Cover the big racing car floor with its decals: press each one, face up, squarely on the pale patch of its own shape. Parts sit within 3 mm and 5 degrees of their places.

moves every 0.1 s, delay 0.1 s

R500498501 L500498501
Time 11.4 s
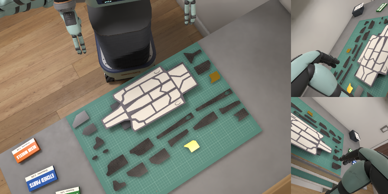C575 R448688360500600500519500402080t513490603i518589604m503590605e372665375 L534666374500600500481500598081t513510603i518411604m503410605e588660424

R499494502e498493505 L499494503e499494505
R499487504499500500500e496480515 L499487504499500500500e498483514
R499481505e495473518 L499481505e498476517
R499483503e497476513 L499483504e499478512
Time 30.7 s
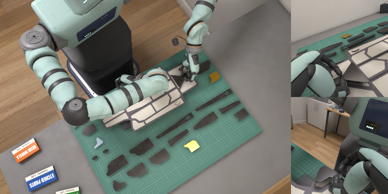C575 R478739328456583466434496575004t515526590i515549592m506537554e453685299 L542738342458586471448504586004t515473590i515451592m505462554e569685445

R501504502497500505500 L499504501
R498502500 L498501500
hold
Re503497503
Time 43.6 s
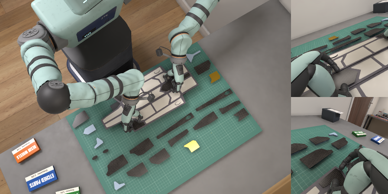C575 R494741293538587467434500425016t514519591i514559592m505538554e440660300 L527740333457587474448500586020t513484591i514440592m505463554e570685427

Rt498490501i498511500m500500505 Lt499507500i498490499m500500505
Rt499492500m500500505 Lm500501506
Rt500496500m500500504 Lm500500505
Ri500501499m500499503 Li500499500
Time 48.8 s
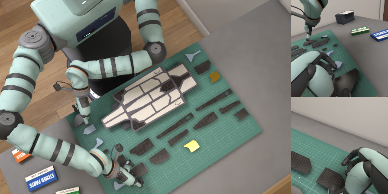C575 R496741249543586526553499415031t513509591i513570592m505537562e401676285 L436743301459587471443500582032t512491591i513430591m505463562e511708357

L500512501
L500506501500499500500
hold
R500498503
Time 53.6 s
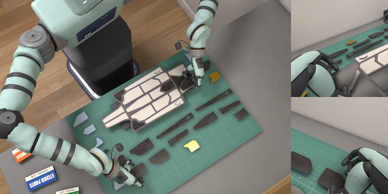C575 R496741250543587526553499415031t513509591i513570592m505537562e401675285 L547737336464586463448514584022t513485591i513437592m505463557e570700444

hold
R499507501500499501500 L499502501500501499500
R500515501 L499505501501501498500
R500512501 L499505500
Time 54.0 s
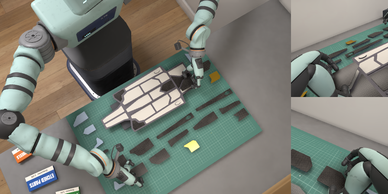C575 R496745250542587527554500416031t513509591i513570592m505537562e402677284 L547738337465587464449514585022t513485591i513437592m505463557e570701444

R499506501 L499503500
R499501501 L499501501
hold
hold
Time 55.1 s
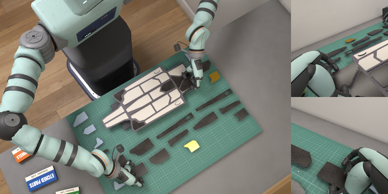C575 R496747249542587527554500416031t513509591i513570592m505537562e403678284 L547740336465587464449514585022t513485591i513437592m505463557e571701444

hold
Rt501505500i501494500 Lt500499500i501502500
Rt501510500i501490500 Lt501500500i500501500
Rt500501500i500499500 Lt500501500i500499500
Rt500500499i500499499 Lt499502500i499498500
Rt499497499i500499499 Lt499503500i499497500
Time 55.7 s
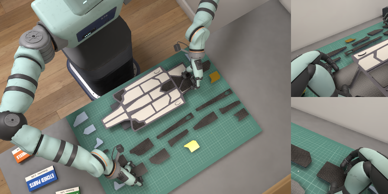C575 R496747249542587527554500416024t513514591i513565592m505537562e403678284 L547740336465587464449514585023t514486591i514437592m505463557e571701444

Rt500501499i501495499m500500499 Lt498505500i499494499m500500503
Rt500501500i500498500m500500501 Lm500500504
Rt501504500i500500501m500500501 L499499501t499504500i500497500m500500504
Ri500501500 Lt500503500i500499500m500500503
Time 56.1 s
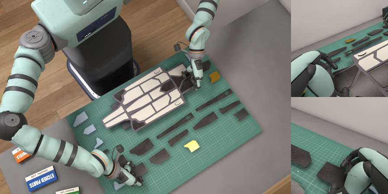C575 R496747249542587527554500416023t513514590i514563591m505537562e403678284 L547739336465587464449514585030t512490591i513431591m505464560e571701444

Rt500499500i500499500
Rt500501500i501496499m500500499
Rt500502500i501495499m500500497
R500497502t500503500 L496497506506500503500
R500495502t500504499i500495499m500500497 L490493517517500510500
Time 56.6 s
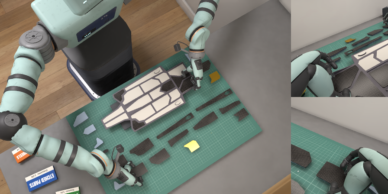C575 R496747249542587527554500416023t513514591i514563592m505537561e403678284 L546740337464587466449513585032t513491591i513431591m505464562e571700444

R500489502m500500497 L489493518519501511500t500499500
R499482502 L493499510510501506500
R502477508m500500497 L497506504
R506474518 L499509502
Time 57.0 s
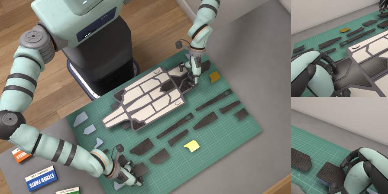C575 R496741250542587527554500416022t513515591i513563592m505537558e401675285 L543739343454587483449490586032t512491591i513431591m505464562e571696443

R513478534501500500500 L500506501
R521487551502500501500m500501498 L499504501501500500500
R525494561502500502500e524484506 L499498501i499499502
R527497565503500502500e527489505 L500488501
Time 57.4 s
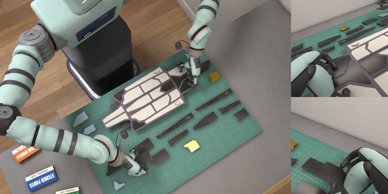C575 R503734267541587528554502416023t513515591i513563592m505537555e406667288 L543741343455587483449491586031t512491591i514431590m505464562e571697443

R527499565503501501500e532493505 L503482501
R526498565502501501500 L508482502499500500500
R525498565502500501500 L517488503498500500500
R525499564503500501500 L528494504497501499500
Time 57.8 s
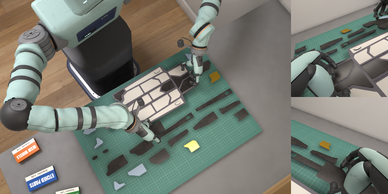C575 R515734295539587530553506415023t513515591i513563592m505538554e421663291 L546735343454587482449491586032t512491591i513430592m505464562e570694445

R526499564503500501500 L535497505497501499500
R526499564503500501500e549495523 L536499505497501499500
R525499564e548495527 L536499504497501499500
R525498564502500501500 L535498505497501498500
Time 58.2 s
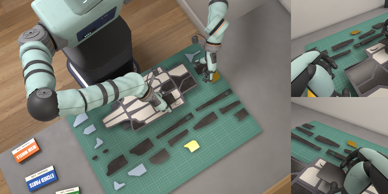C575 R527734323538586533552510415023t513515591i513563592m505538554e441661300 L561734345455587480451495587032t512491591i513430592m505464562e569694449

R523499558503500501500 L532501504497500498500e500502501
R519502549 L527506503497500499500
R513504535501500500500 L519511502
R506506520 L510516501499500499500
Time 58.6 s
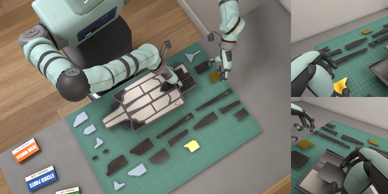C575 R537735347536586535552513415023t513515591i513563592m505538554e456662313 L575736346456586476452499587032t512491591i513430592m505464562e569695450

R502505508501500500500 L503514501
hold
L498500500
R498498501
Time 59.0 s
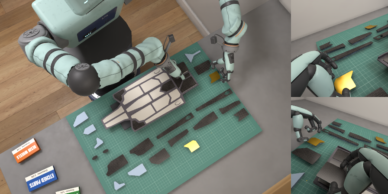C575 R538737351536586536552514415023t513515591i513563592m505538554e458663314 L577741346456587476451500587032t512491591i513430592m505464562e569697450

hold
R499500500 L499503500t500499500i500501500
R499504499 L499511499t500497500i500504500m500500499
R498505499 L498513499t501500500i500501500m500500501
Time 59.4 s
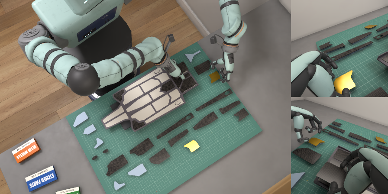C575 R538738351536586536552514416023t513515591i513563592m505538554e458664314 L577743346456587476451500587031t512490591i513431592m505464562e569699449

R498504500 L498508500t500498500i500502499m500500499
R498502500 L498502501t500499499m500500501
hold
L499498500
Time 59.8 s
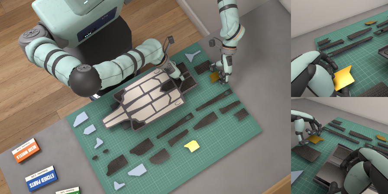C575 R538740351536586536552514416023t513515591i513563592m505538554e459665313 L577747346456587476451500587028t513488591i513433591m505464562e569700449

hold
hold
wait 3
R498498499
hold
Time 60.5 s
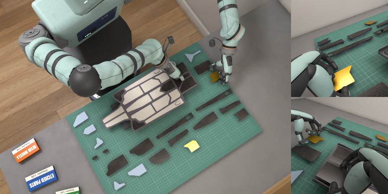C575 R538740351536586536552514415023t513515591i513563592m505538554e459665313 L577747346456587476451500587027t513488590i513433591m505464563e569700449

R499499500
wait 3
R499498500
hold
hold
Rt500503499i501496499 Lt500498500i500502500
Rt500501500i500499500 Lt501492500i500505500
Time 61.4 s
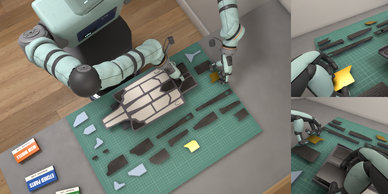C575 R538740351536586536552514416023t513515591i513563592m505538554e459665313 L577747346456587476451500587027t512488590i513434591m505464563e569700449

Rt500499500i500501500 Lt502491500
Rt500498500i500502500 Lt501497500i501505500
Rt500497500i500503500 Lt500504500i501505500
Rt499495501i499506500m500499503 Li500502500
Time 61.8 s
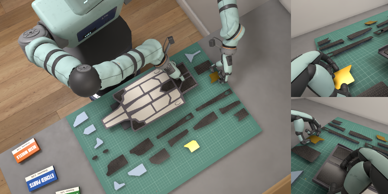C575 R538740351536586536552514416026t513513591i514565592m505538554e459665313 L577747346456587476451500587020t514484591i514439591m505464563e569700449

Rt499496500m500500505 Lt500501500i500502500m500500499
Rm500500505 Lt500496499i500503499m500500497
Ri500502499m500500505 Lt500499500i500502500m500499500
Li500501500m500500501
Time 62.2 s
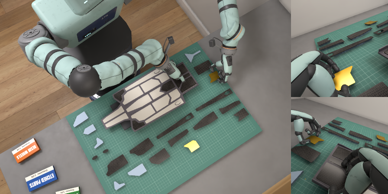C575 R538740351536586536552514415032t512509591i513569592m505537560e459665313 L577747346456587476451500587020t513485591i514441591m505463561e569700449

Rm500499502 Lt500498499i501504499m501500500
Lt500497499m500500497
R497498503 Lt500496499i500505499
R491494513498500499500 L498496500i500505499m500500497
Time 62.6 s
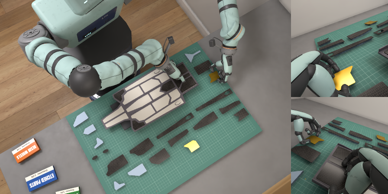C575 R538740351536586536552514415032t512509591i513570591m505536562e459665313 L577747346456587476451500587020t514485591i514441592m505463559e569700449

R485491522497500498500 L498493500m500500497
R488496517498500498500 L498485500i501505498
R495504506 L498478500
R498509501 L495475498m500500498
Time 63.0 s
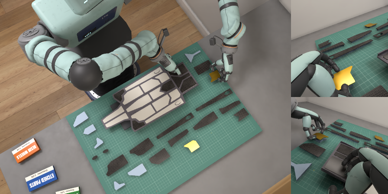C575 R534739357538586534552510415032t512509591i513570591m505536562e460662317 L577741346456587475451500587020t514484591i514440592m505463557e569698450

R499509499 L491476496
L485482493
R498501501i499501502 L479489491
R498492501 L477495490
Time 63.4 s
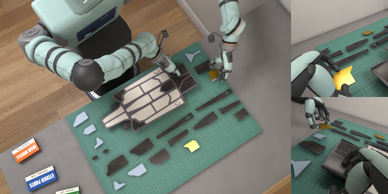C575 R534741357539586533552509415031t512509591i514569590m505536562e461663317 L571734343456587476451500587020t514484591i514440592m505463555e569695448

R498483499 L477498490500499500500
R495481489 L477498490
R489485477500499500500 L477497490
R482491459499499499500 L476498489
